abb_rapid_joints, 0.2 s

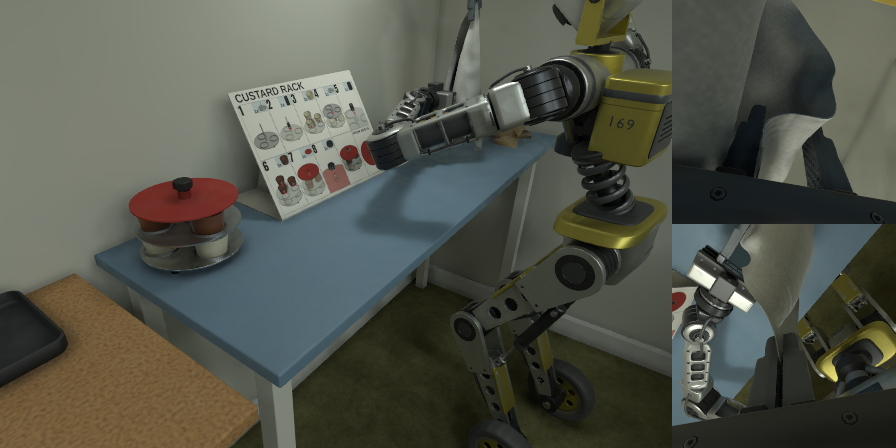R joints 151 10 -127 66 -20 104 75, 390 -62 402, -15 8 -98, -53 -85 1, 2. L joints 61 34 -71 102 -40 22 -72, 447 -83 189, 11 -99 0, 99 11 0, 31. Torso joints 350. Base. Camera -344 1077 463, 66 -59 -46, -66 -75 0
T_ROB_R: MoveAbsJ [150.6,9.9,-126.7,66.1,-19.8,104.0,75.5], vmax, fine, tool0;
T_ROB_R: g_MoveTo 1.8;
T_ROB_L: MoveAbsJ [60.6,33.7,-70.7,102.3,-40.2,21.5,-71.8], vmax, fine, tool0;
T_ROB_L: g_MoveTo 31.1;
Set_torso [350.3];
Set_base [0.0,0.0,0.0];

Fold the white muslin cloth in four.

T_ROB_R: g_MoveTo 0.2;
T_ROB_L: MoveAbsJ [59.4,34.4,-70.2,102.5,-40.4,22.2,-72.8], vmax, fine, tool0;
T_ROB_L: g_MoveTo 28.1;
Set_base [-0.2,0.0,0.0];
